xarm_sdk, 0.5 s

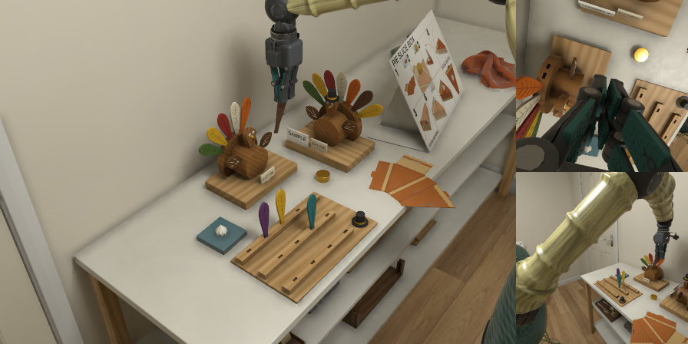R 815 -414 258, -1 2 -100, -98 18 1, 4. Base. Camera 201 707 966, 43 -68 -60, -86 -51 -4
arm.set_servo_cartesian([815.2, -413.5, 258.1, 179.4, 0.9, -100.6])
arm.set_gripper_position(32)
base.move(0.0, 0.0, 0.0)

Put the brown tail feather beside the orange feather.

arm.set_servo_cartesian([897.3, -481.8, 254.7, 179.8, 14.2, -100.4])
arm.set_gripper_position(0)
base.move(0.1, 0.0, 0.0)
